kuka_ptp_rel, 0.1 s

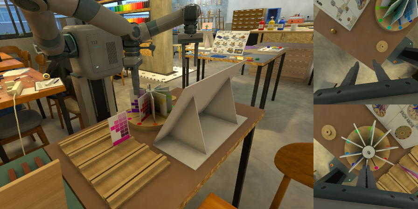R joints 121 22 -117 122 -71 64 54, 468 -64 133, 0 0 -100, 58 -81 1, 3. L joints 121 56 -110 119 -73 87 14, 503 304 190, 0 0 -100, -72 -70 0, 52. Torso joints 617. Base. Camera 1090 -546 431, -65 63 -43, 71 70 -6

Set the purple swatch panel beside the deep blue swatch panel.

R: PTP_REL {A1 -0.07, A2 -0.02, A3 -0.03, A4 0.02, A5 -0.11, A6 -0.04, A7 0.06}
R: GRIP(0.0)
